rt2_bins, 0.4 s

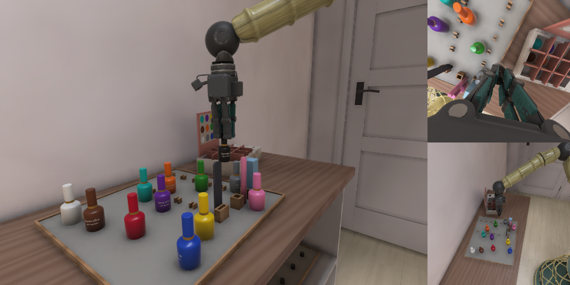R 685 -453 154, 0 1 -100, 0 -100 -1, 12. Camera 433 110 256, 44 -87 -21, -90 -44 -3

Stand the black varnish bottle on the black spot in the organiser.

0 131 53 134 128 128 128 255
